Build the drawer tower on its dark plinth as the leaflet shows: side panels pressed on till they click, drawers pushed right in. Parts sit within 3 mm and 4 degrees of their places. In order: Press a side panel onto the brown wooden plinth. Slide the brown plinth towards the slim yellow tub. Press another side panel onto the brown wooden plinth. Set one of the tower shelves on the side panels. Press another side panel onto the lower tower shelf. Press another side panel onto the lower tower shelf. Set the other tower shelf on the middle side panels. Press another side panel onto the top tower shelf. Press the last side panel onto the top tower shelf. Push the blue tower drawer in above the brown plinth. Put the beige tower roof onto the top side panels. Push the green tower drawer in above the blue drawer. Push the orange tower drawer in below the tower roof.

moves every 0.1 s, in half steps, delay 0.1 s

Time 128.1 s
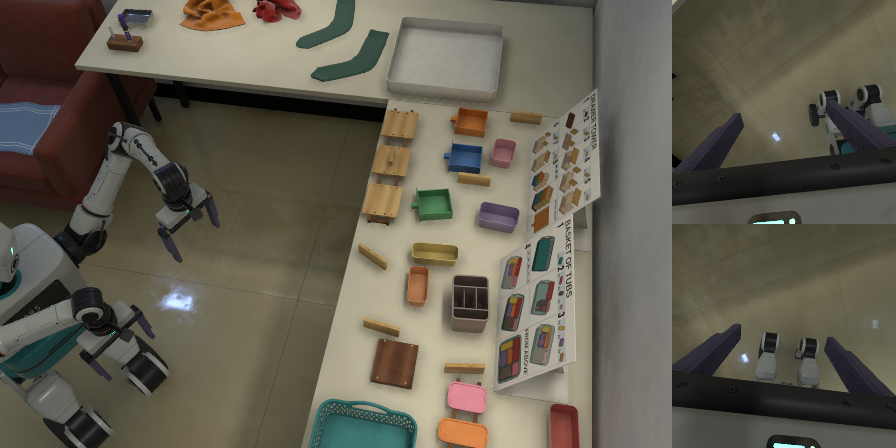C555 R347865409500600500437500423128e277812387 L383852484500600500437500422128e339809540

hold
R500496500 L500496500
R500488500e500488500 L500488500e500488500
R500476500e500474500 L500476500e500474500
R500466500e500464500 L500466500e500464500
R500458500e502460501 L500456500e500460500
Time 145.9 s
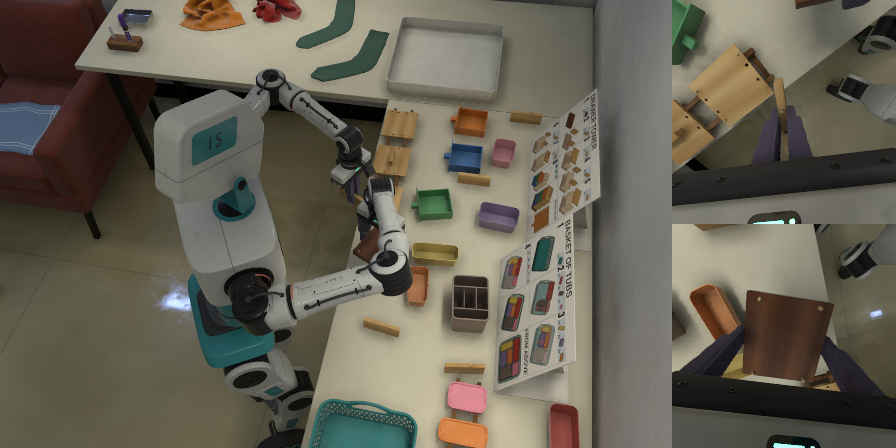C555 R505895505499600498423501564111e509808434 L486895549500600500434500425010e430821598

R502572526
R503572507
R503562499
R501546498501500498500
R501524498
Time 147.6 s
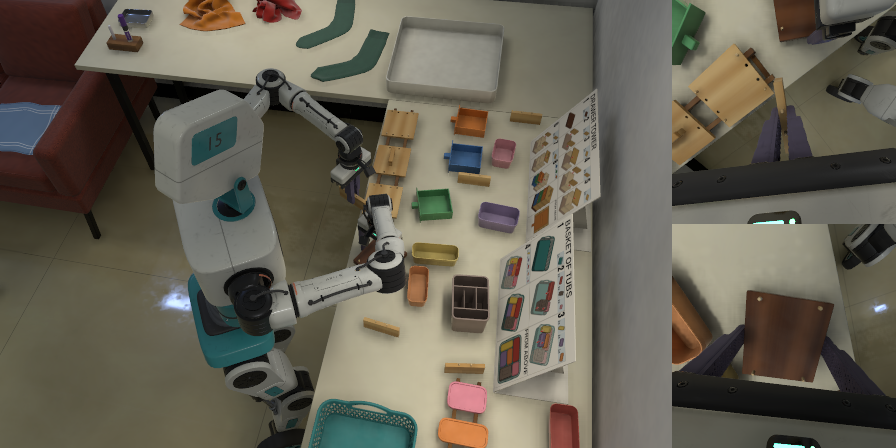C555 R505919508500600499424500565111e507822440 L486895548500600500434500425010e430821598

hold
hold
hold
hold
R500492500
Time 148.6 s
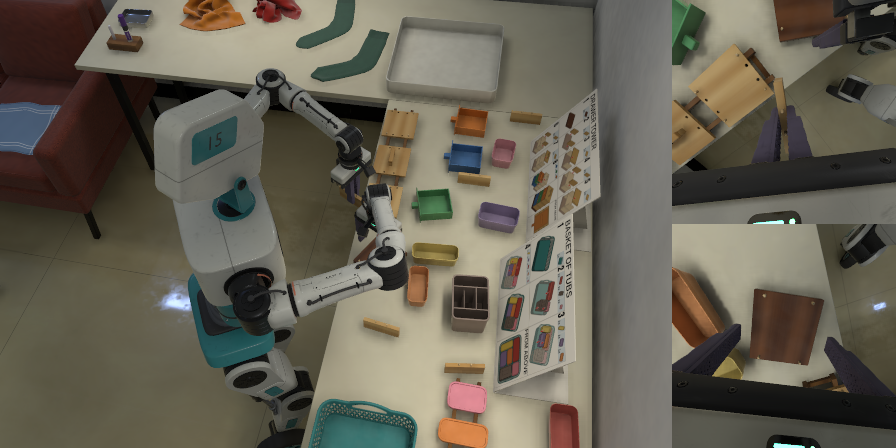C555 R505901507500600500425500566128e509811436 L486895548500600500434500425010e431821598

R537430438499518502474 L540494459
R551462414499526502500 L563496436
R558484399500530500460 L578500417500498500500
R562490395500530500474 L584500412
R561490396499530502478 L577514419
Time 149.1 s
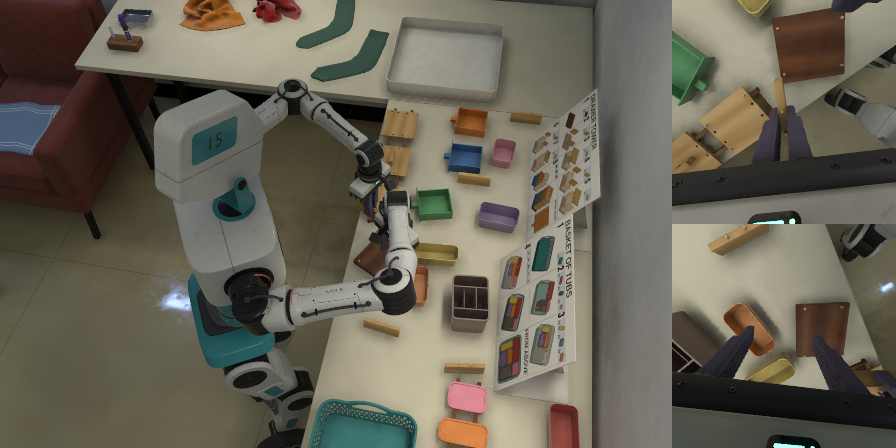C555 R519890484500600501442499582085e511805411 L504894530498600500435499424010e451823582

R560490398497530501500 L565536433499498497500e561512428
R561490396497530501483e485492419 L546548454e538518448
R561488396498528499500 L522546479
R561486399498528499482 L506534495
R560490398497530501500 L502516501
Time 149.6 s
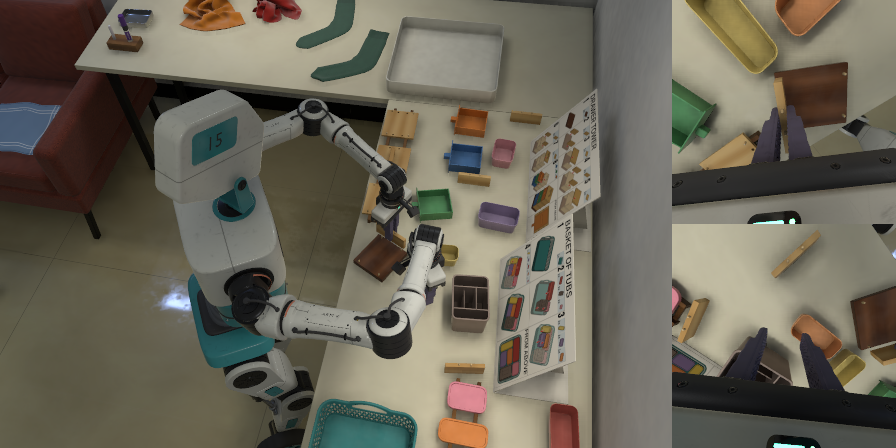C555 R536887455500600500468500595032e506804388 L514905519499600500435500424010e460828570

R561490396500530500487
R561490396500530500500
R560496398498530499500e479502459
R558506399498530499500e484504470
R551532414498526499500
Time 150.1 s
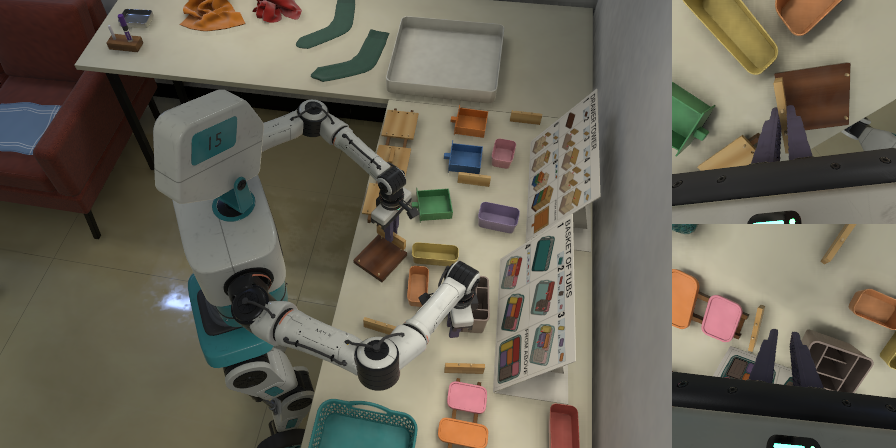C555 R553886426500600501497499600019e500806374 L514905519500600500435500424010e460828571

R535568437498518499500
R522576464498510499500
R509560487
R501534498
R500512500
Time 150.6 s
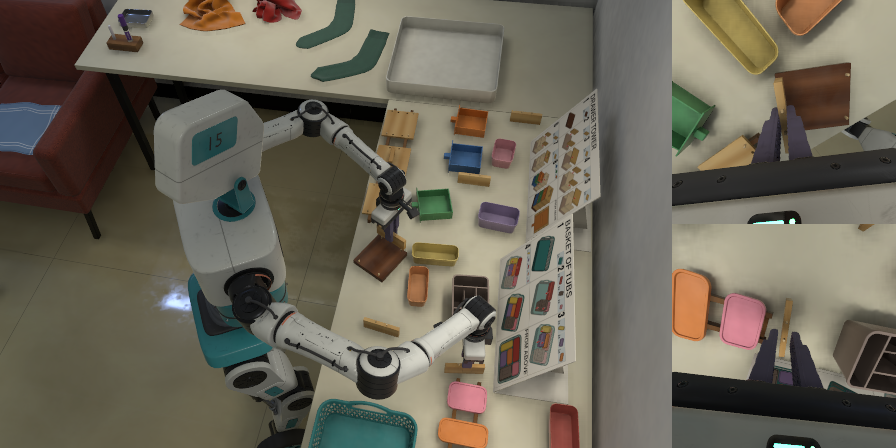C555 R558901417500600500506500600019e500812374 L514905519500600500435500424010e460828571

R500502500
hold
hold
R501512503 L500508500
R499526504500498500500 L500514500
R501536503 L500516500
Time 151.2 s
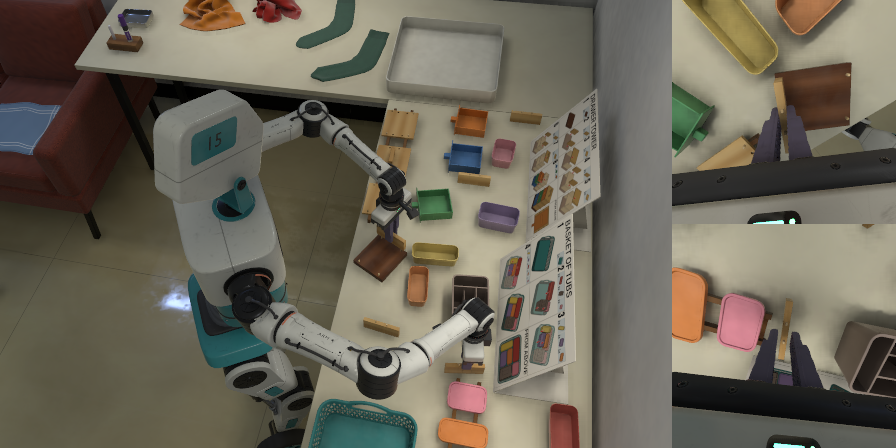C555 R558905417500600500505500600019e501814374 L514907519499600500435500424010e460829570

R501540503 L500514500501502498500
R501538503 L500514500
R500532500 L500510500500500500500
R501526498 L500506500
R500520500
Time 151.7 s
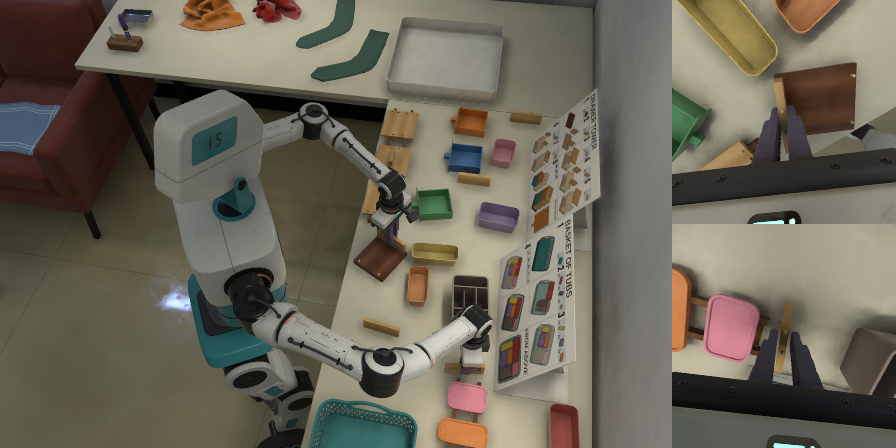C555 R558914417500600500505500600019e502818377 L514910519500600500435500424010e460830570

R500510500
hold
hold
R500500500500500500481
hold
hold
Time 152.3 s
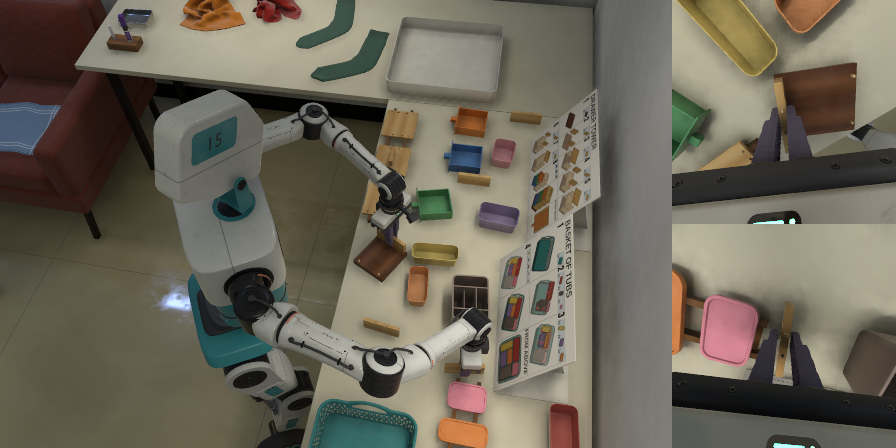C555 R558916417500600500505500600019e502819377 L514910519500600500435500424010e460830570

hold
hold
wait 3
L500508500
L500514500
L500516500
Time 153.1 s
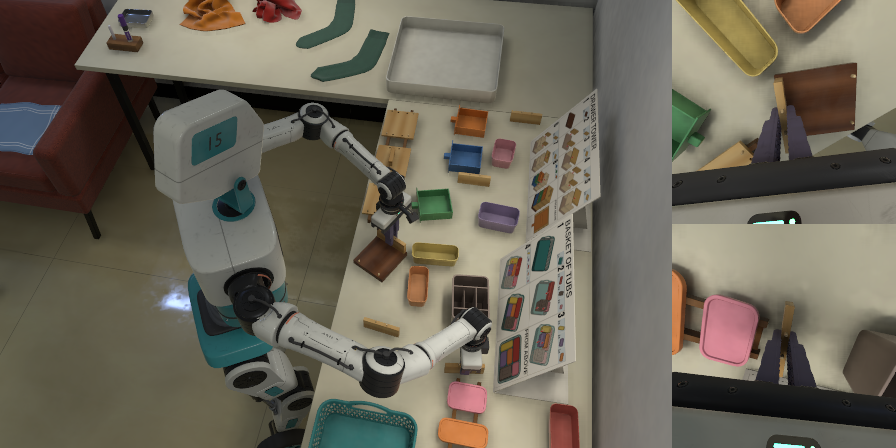C555 R558915417500600500505500600010e502819377 L514910519500600500435500424010e460831570

L500518500
hold
hold
L499510502
L499504502
L500502500
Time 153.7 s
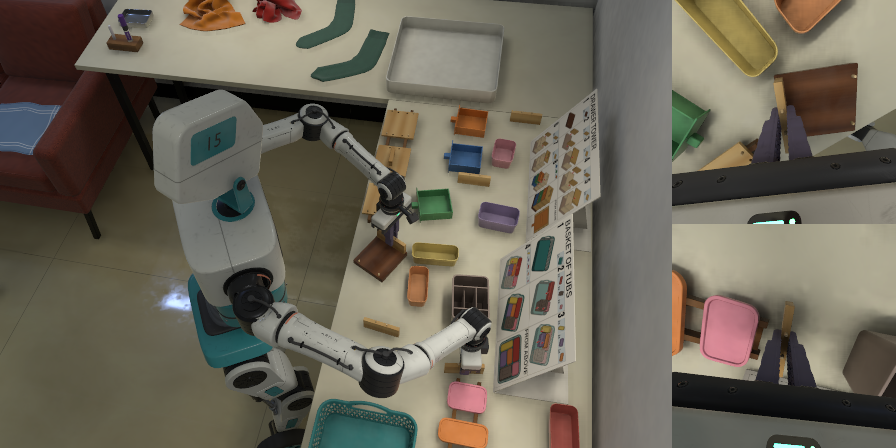C555 R558916417500600500505500600010e502819377 L514911519500600500435500424010e460831570

hold
hold
L500502500500500500514
hold
hold
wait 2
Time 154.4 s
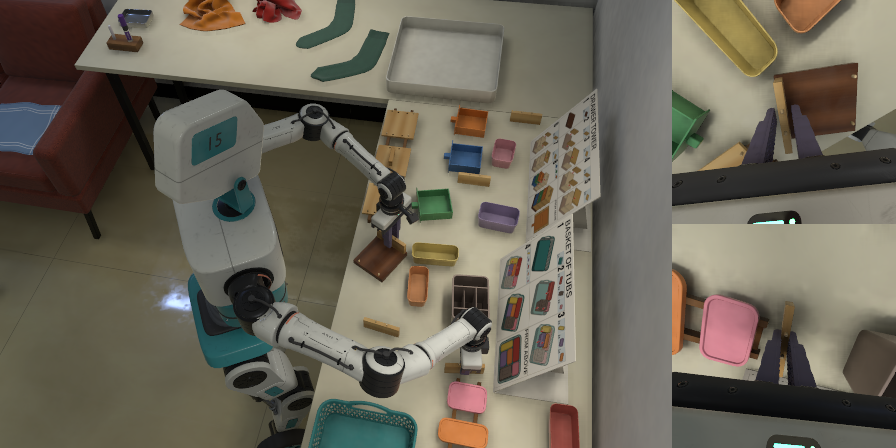C555 R558916417500600500505500600010e502819377 L514911519500600500435500424024e460831570

hold
R500490500 L500490500
R499470502 L500474500
R499440502 L499448509500506500529
R499406502e490456486 L496422527500518500500e492456523
R484396520500504500500e491450489 L495426547500534500540e480456537
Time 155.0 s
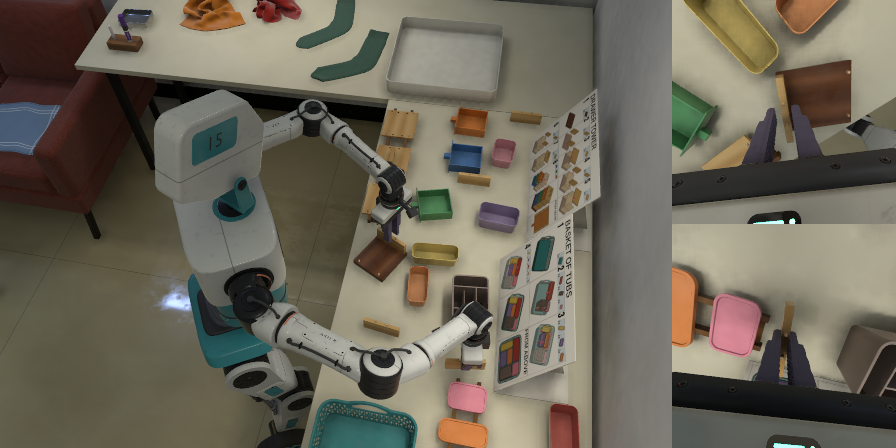C555 R558903417501600500505500600010e501813374 L514900522500600501430501428024e459825573

R460410552499512502500 L491456566499550502540e468470544
R440436578499518502500 L489482580499560502540e466488542
R430456593501522503500 L492496584500562500540e462500542
R425470596501522503500 L492502584500560500540e461498539
R423482600502522501500 L492510584502560501539
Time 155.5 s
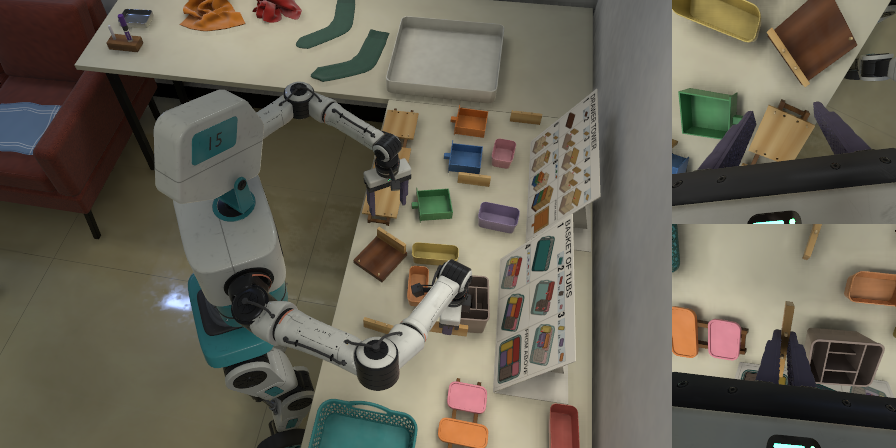C555 R542885439500600500522500598010e501803377 L511894543500600500403500475107e449821585

R422496601500524500500 L490516583500560500500
R423506603502524501500 L491520578500558500500
R422514601502524501500e524486572 L493526563500546500500
R423516600502524501500e522486582 L498532535500526500500
R423516600502524501500 L498528513501512498500
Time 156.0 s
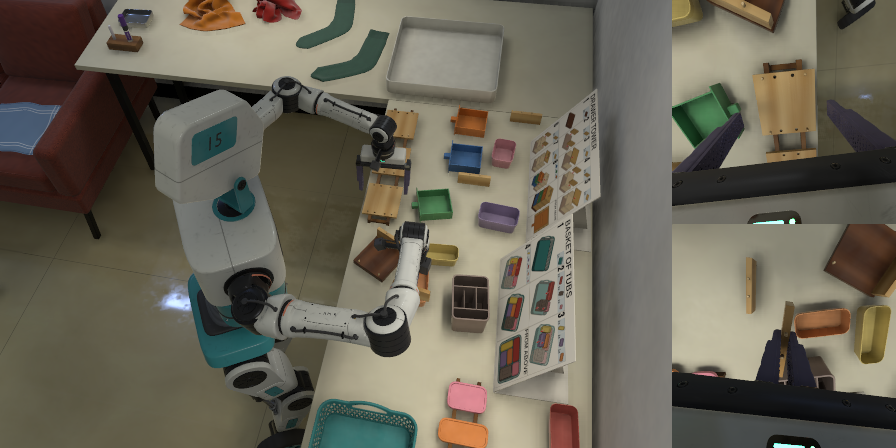C555 R520887467501600499543500590010e507799396 L510900561500600499402500520127e441824591

R422516601502524501500 L499514504
R423516600502524501500
R423518600502524501500 L500500500
R434532583502520501500
R454554561500514500500
